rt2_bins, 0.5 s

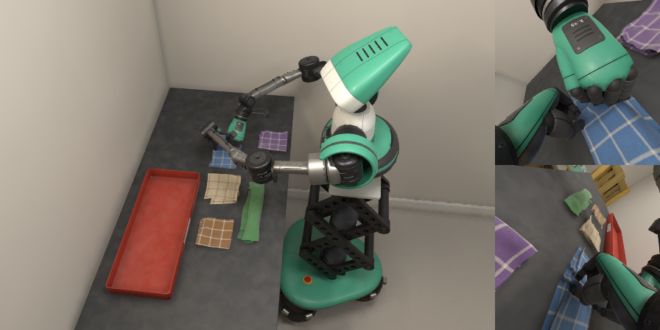R 499 -106 867, 31 2 -95, -9 100 -1, 0, tips 15 40 123, 17 55 124, 6 45 63, -10 43 56, -22 42 51. L 581 -92 868, 7 3 -100, -9 100 2, 0, tips 16 -39 123, 17 -56 124, 6 -45 63, -10 -43 56, -22 -42 51. Base. Camera 150 1208 2229, 15 -66 -74, -98 -21 0

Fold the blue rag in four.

0 125 128 171 128 128 128 255 127 121 131 127 134 131 128 128 129 128 128 128 129 127 129 126 127 173 128 128 128 255 128 128 128 128 128 128 128 128 128 128 128 128 128 128 128 128 128 128
